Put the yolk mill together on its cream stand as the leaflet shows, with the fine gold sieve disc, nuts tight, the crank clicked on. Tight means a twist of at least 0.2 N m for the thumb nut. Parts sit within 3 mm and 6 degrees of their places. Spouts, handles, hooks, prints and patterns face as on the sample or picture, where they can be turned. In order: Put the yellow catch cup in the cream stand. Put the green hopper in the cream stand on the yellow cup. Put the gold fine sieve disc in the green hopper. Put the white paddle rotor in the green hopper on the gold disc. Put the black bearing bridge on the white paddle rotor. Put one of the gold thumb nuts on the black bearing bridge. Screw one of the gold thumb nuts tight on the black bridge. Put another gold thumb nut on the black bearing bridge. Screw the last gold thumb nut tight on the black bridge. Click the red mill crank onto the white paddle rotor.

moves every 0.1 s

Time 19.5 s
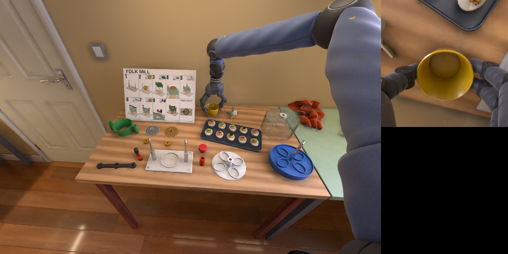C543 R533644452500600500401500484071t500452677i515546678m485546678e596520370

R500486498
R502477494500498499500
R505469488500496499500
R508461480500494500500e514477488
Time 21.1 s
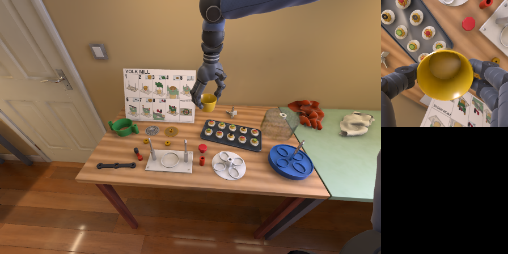C543 R515598401501600501414501449071t500452677i515545678m485546678e609485350

R454492463499493500500e471485504
R453494465499493500500e472492507
R453496466499492501500e471494508
R453500465499492501500e470496509
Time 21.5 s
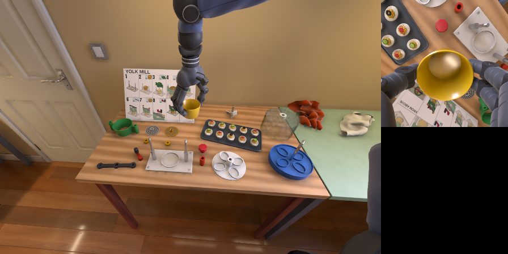C543 R496596386501600501420501440071t500452677i515545678m485546678e596479352

R456504465499492501500e469499510
R460514464499492500500
R464522464499493500500
R473530467500493501500
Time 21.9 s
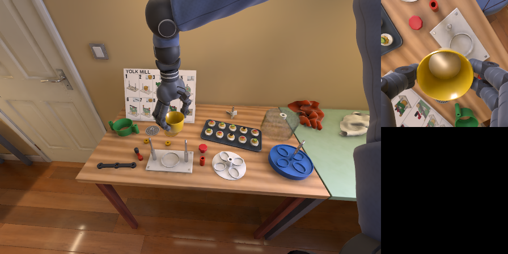C543 R480604372501600500427501431071t500452677i515545678m485546678e582479357

R481533471500493501500
R488532476499494501500e489526518
R492528480499496501500
R495523485500497501500
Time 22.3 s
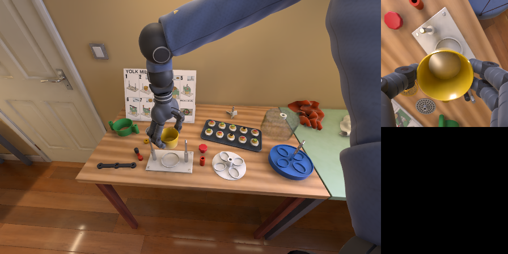C543 R475618363501600500433500426071t500452677i515545678m485546678e575488363

R497517488500497500500
R498509492500498500500
R498502497
hold
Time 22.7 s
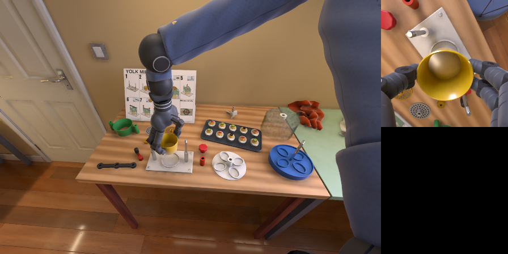C543 R475621361501600500435501424071t500452677i515545678m485546678e573491365

hold
R499511499
R499525499
R499532500e494522511
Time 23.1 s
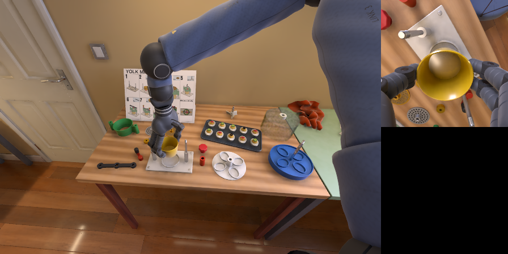C543 R475629361501600500435500424071t500452677i515545678m485546678e572495368

R499531500e494520510
R499527499e496519509
R500522498e497518508
R500516498e499514506
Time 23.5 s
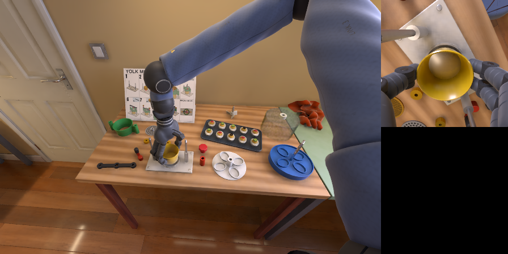C543 R475640361501600500435500424071t500452677i515545678m485546678e569502371

R499510498
R499505499
hold
hold
Rt500508499i500494500m500494500
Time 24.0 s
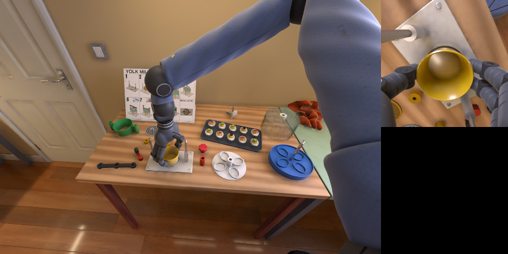C543 R475642361500600500435500424071t500452677i515545678m485546678e568505372

R500498499t500503500i500498500m500498500
Rt500499500i500501500m500501500
R499498499t500498500i500502500m500502500
R499497498t500497500i500503500m500503500
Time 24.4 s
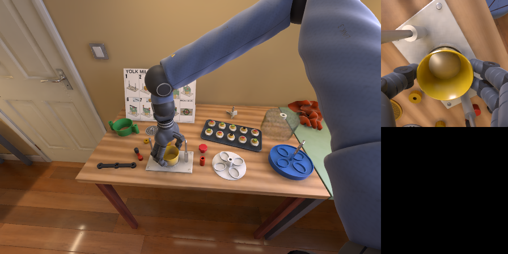C543 R475642361500600500435500424075t500450677i515547678m485548678e569504372

R499495498t500496500i500504500m500504500
R499489499t500489500i500512500m500511500
R499482500t500482500i500519500m500519500
R496476501500499500500t500481500i500521500m500520500
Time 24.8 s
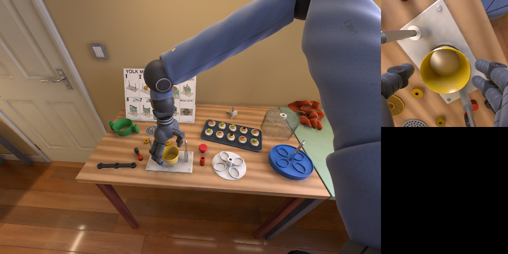C543 R475637361500600500435500424105t500435677i515563679m485563679e570502371

R490473503500497500500e499483493
R478471509500495500500e487482493
R466471515500493500500e476484495
R459474520500492499500e468488497
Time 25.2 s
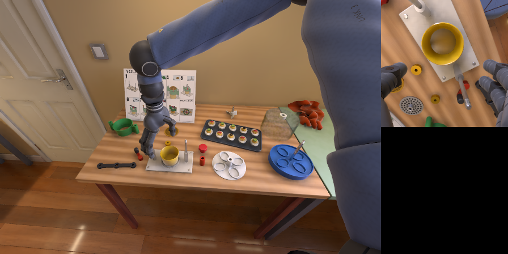C543 R464625366500600500441500419123t500427677i515573678m485572678e564494368

R456477523500491499500e465490497
R456483525500491500500e463495498
R456488526500492500500e461497498
R456495528501492500500
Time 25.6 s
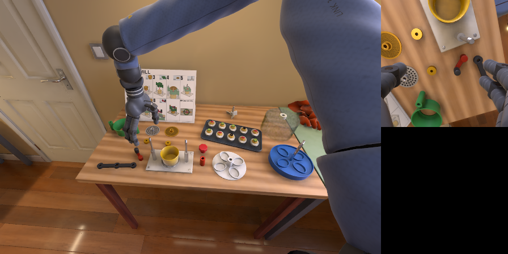C543 R446619378501600499452500412123t500426677i515573678m485572678e548491367

R456501530501491501500
R457505531501491501500
R459507533501491500500
R459507533501492500500e454512496
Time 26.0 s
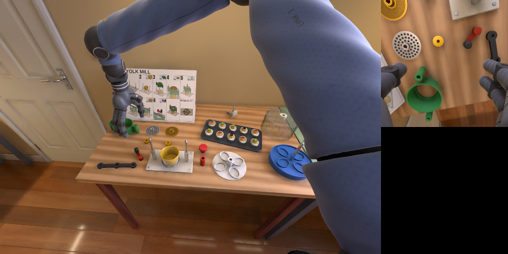C543 R428621392501600499464499407123t500426677i515573678m485572678e529494366

R460506533501492501500e454512495
R463504531501492501500
R466503529501492501500
R471503526502494500500
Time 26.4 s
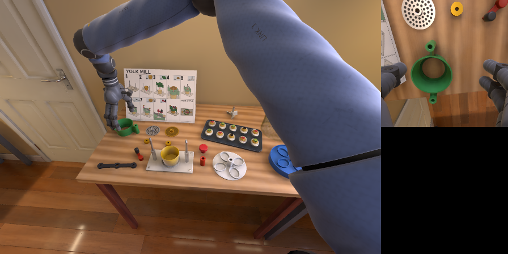C543 R413623406501600498476498403123t500426677i515573678m485572678e511499364

R475502521502495500500
R480502516501496501500
R485501513501497501500
R493500507501498500500
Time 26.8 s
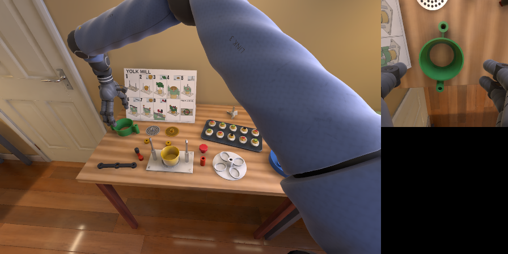C543 R406624413501600499481499402123t500426677i515573678m485572678e499504361

R497499501
hold
hold
hold
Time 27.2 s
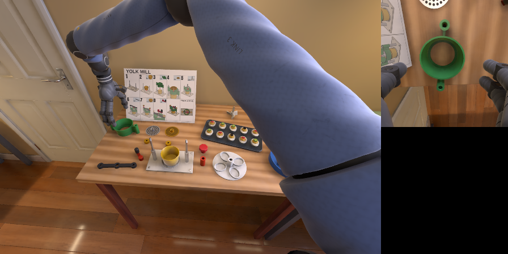C543 R405624413501600499481499402123t500426677i515573678m485572678e498504361

hold
R501499499
hold
R501499499
hold
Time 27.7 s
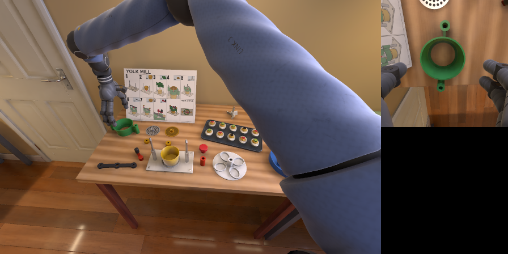C543 R406624413501600499481500402123t500426677i515573678m485572678e498504361

hold
R500499499
R499504500
R499514501
R499524501
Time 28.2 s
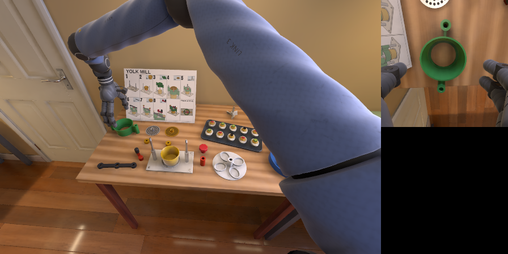C543 R406627414501600499481500402123t500426677i515573678m485572678e498506361

R499530501
R500529501501500501500
R500525500e501525509
R501519499e499524508
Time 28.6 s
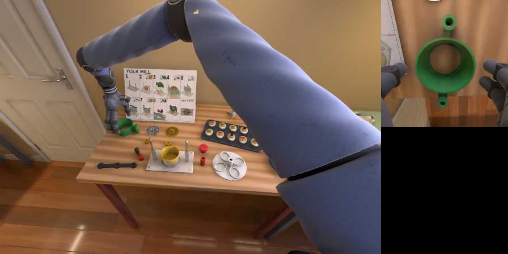C543 R406638414500600500481500402123t500426677i515573678m485572678e498514364

R500516498e498519505
R500509498e498512503
hold
R500499499
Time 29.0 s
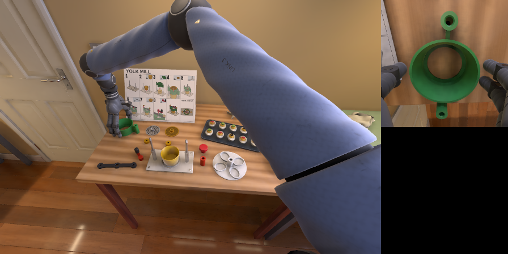C543 R406644414500600500481500402123t500426677i515573678m485572678e498519366

hold
hold
Rt500506500i500496500m500496500
hold
Ri500496500m500496500
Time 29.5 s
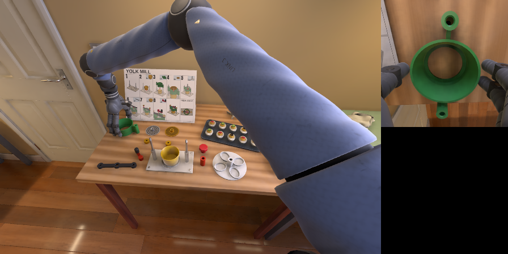C543 R406644414500600500481500402114t500432677i515569678m485568678e498519366

Ri500496500m500495500
Ri500495500
Rt500501500i500495500m500495500
Rt500503500i500495500m500495500
Rt500503500i500495500m500495500
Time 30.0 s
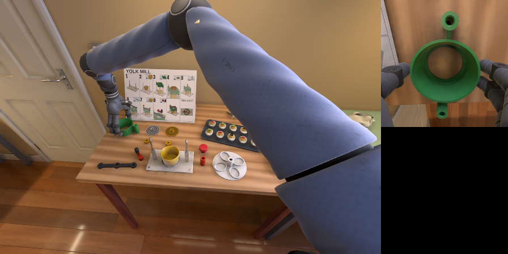C543 R406644414500600500481500402107t500433677i515563678m485563678e498519366

Rt500503500i500495500m500495500
Rt500503500i500495500m500495500
Rt500504500i500495500m500495500
Rt500504500i500495500m500495500
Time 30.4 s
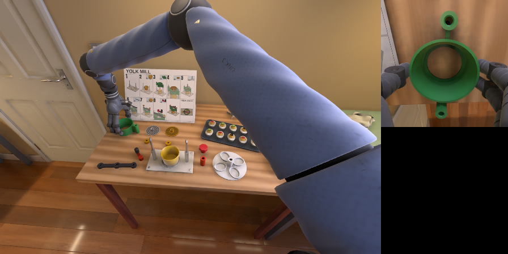C543 R406644414500600500481500402098t500437677i515558678m485557678e498519366

Rt500500499i500499500m500499500
Rt500506500i500496500m500496500
Rt500512500i500491500m500491500
Rt500517501i500488500m500488500
R500496498t500515500
R500491498t500516499i500486499m500485499
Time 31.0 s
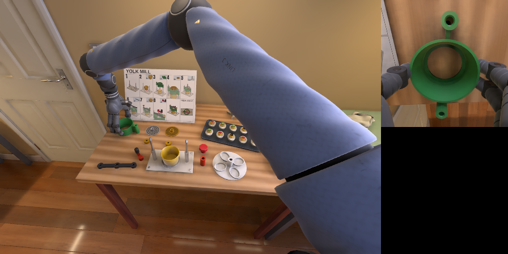C543 R406644414500600500481500402095t500439677i515557678m485557678e498518366

R501483498i500485499
R503475497t500515500
R508468493500499500500
R516462488
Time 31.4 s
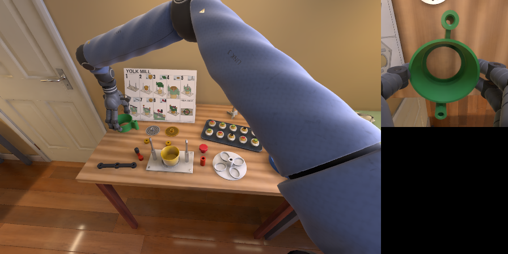C543 R407635413500600500482500402093t500440676i515556678m485556678e502512365

R524461482499499499500
R529463478499498499500
R532465475e536470499
R535468474499498500500e539471499
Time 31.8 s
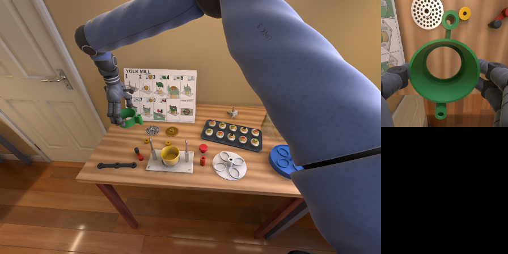C543 R419619404500600500484500401094t500440676i515556678m485556678e516498365

R536470473499498500500
R537473472499498499500
R537475471
R538477470499498499500
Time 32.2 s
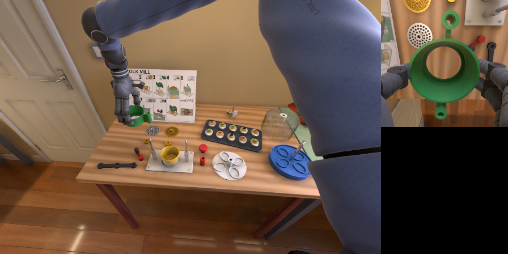C543 R434608393500600500486500401094t500440676i515556678m485556678e535488364

R539479470e541483494
R540483469499498499500e540485494
R540486468499498499500e540488494
R540489467e541491494
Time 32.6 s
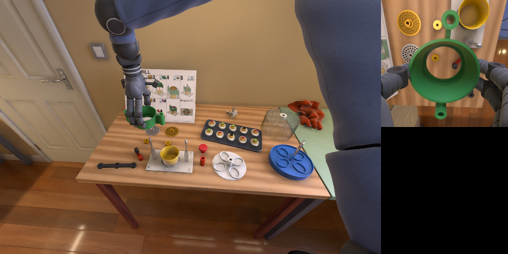C543 R451601380500600501489501401094t500440676i515556678m485556678e553480361

R538494469499499499500e538495495
R535498471499498499500e535497496
R531500474e531499496
R527501477499499499500e527501497
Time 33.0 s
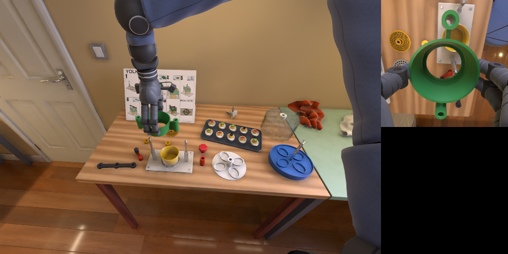C543 R466600368500600501491501400094t500440676i515556678m485556678e569477358

R522503481499499499500e521502498
R517503484
R510502489
R504500494
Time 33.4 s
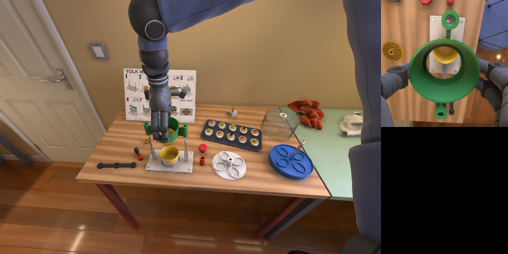C543 R474601362501600500492500400094t500440676i515556678m485556678e576478357

hold
hold
hold
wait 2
R498498499
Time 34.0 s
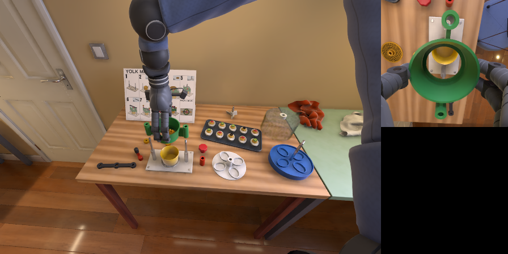C543 R474601361501600500492500400094t500440676i515556678m485556678e576478357

hold
hold
hold
R499500498500499500500
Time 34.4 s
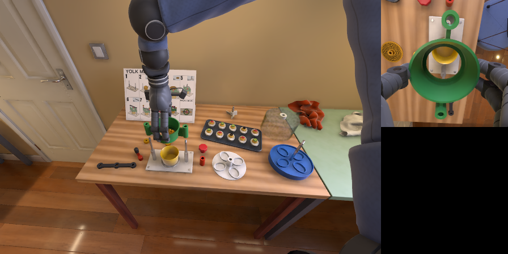C543 R474601361501600500492500400094t500440676i515556678m485556678e576478357

R499502498499499500500
R499503499499499500500
R500503499499499501500
R500503499499499501500
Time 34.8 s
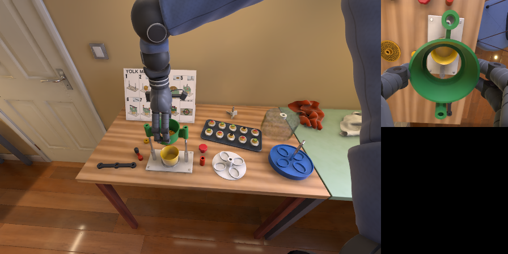C543 R474603361500600498494498400094t500440676i515556678m485556678e576479358

R500503498
R499504498499499500500
R498504498
R499503499
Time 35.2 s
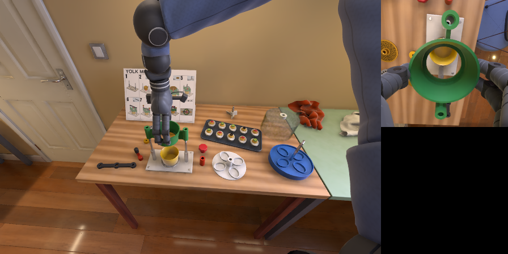C543 R474605361500600497495497400094t500440676i515556678m485556678e576481359

R499503499
R499503499
R499504499
R499504499
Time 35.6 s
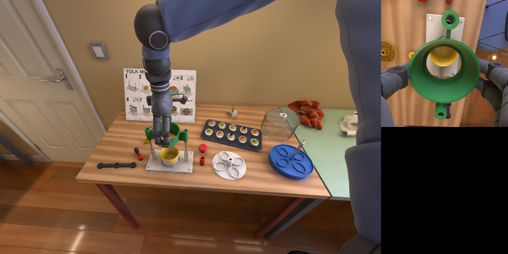C543 R474607361500600497495497400094t500440676i515556678m485556678e576482360

R499504498
R499502498
hold
hold
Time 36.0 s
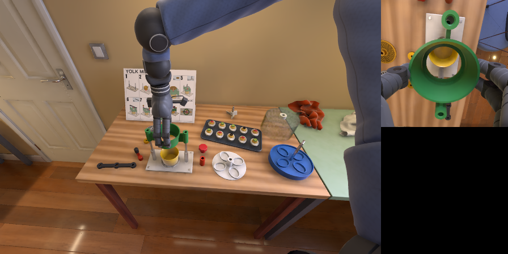C543 R474609361500600497495497400094t500440676i515556678m485556678e576483361

R500510499e499506504
R500521499e496512508
R499527499e495517511
R499525499e494518510
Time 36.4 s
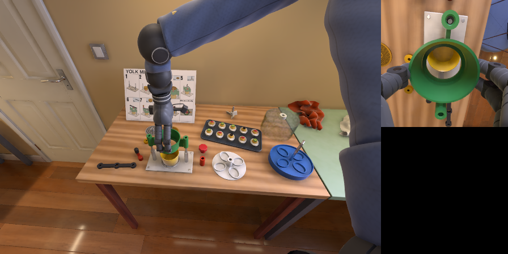C543 R474618361500600496495496400094t500440676i515556678m485556678e574487363

R500522499500501500500e497517509
R500517499e497514507
R499513499500500500500
R499509499
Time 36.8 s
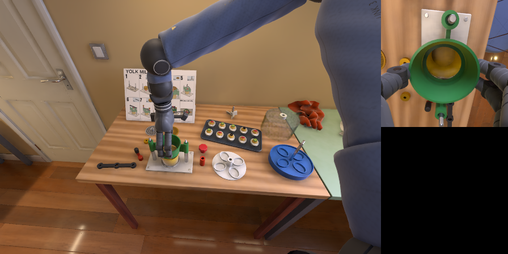C543 R474626361500600496495496400094t500440676i515556678m485556678e572493367

R500504499
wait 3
Rt500508500i500493500m500493500
R499499499t500499500i500499500m500499500
Rt500498500i500501500m500501500
R499498499t500497500i500502500m500502500
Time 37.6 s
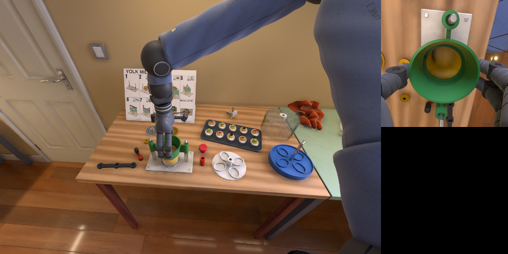C543 R474626361500600496495496400098t500437676i515558678m485558678e572493367

R499497499t500497500i500503500m500503500
R499496499t500493500i500509500m500509500
R499489499t500491500i500512500m500513500
R499480498i500509500m500510500
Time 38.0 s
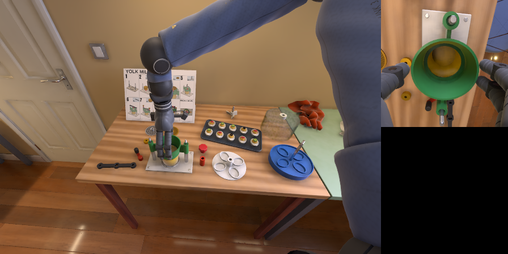C543 R474623361500600496494496400116t500429676i515568678m485568678e572492366

R499472498t500497500m500505500
R500470499m500501500e507484490
R500480499e504489493
Re500496497
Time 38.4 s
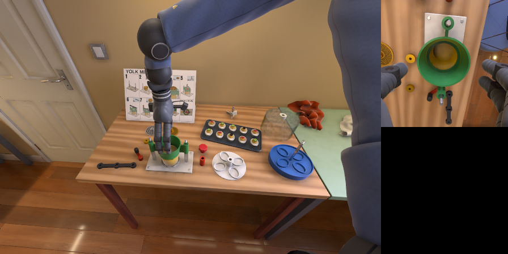C543 R474614361500600496495496400120t500428676i515570678m485571678e575486363

hold
hold
R499498506t500505500i500496500m500496500
R499496514t500513500i500488500m500488500
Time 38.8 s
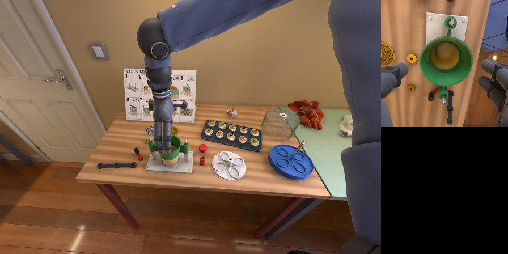C543 R474613363500600496495496400115t500431676i515568678m485568678e575486362

R498495524i500488500m500488500
R497494531501499499500t500508500i500488500m500488500
R497495538t500504500i500488500m500488500e495500501
R496497543501499500500t500503500i500488500m500488500e494501502
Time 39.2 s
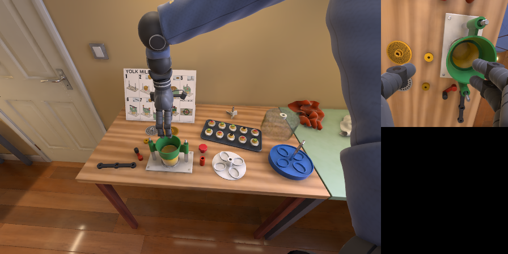C543 R474612378501600496496496400088t500442676i515552678m485552678e573486363

R496501547502499500500t500506500i500488500m500488500e492506505
R497507547t500508500i500488500m500488500e489510507
R497515544t500509500i500488500m500488500e487514509
R497522540502499500500t500512500i500488500m500488500e486518511
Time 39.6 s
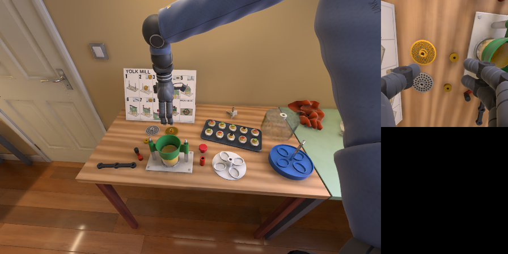C543 R473616398501600497496497400064t500451676i515538678m485538678e569489365

R496527532t500512500i500488500m500488500e487520512
R496528525502499500500t500512500i500488500m500488500
R497526519t500512500i500494500m500494500
R498523515t500512500i500495500m500495500
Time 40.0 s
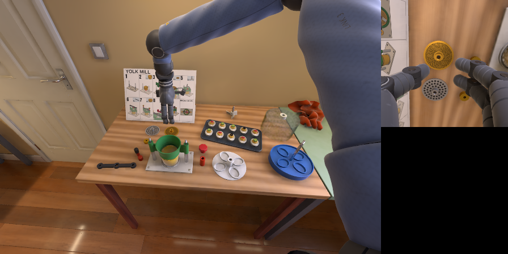C543 R472628409501600498498498400037t500466677i515526678m485526678e563497369

R498519511t500512500i500496500m500496500
R498515508t500502499i500496499m500496499
R499508504t500502500i500498500m500498500
R499502500501499500500t500503499i500498499m500498499
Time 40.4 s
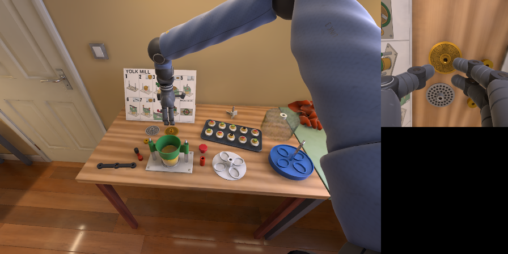C543 R472634412501600498498499400027t500473676i515522678m485523678e562502372

R499498499t500510498i500494499m500494499
Rt500499500i500500501m500499500
R499500499t500503499i500497499m500497499
R499507499t500498502i500503501m500503501
